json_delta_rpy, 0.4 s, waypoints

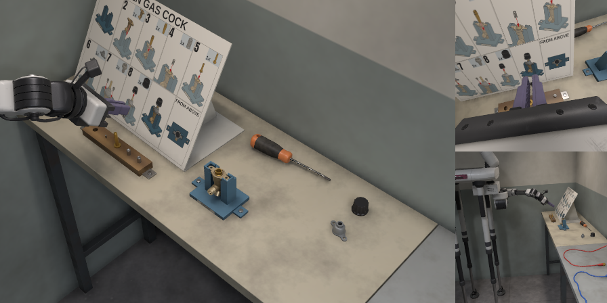R 712 142 141, 80 -4 -59, -6 -100 -1, 7. Base. Camera 106 -751 1025, 52 50 -69, 69 -72 -1

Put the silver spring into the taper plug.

{"arm": {"position": {"x": 24.7, "y": -132.7, "z": 43.6}, "rotation": {"roll": 0.0, "pitch": 0.2, "yaw": -1.0}, "grip": 0.05}}
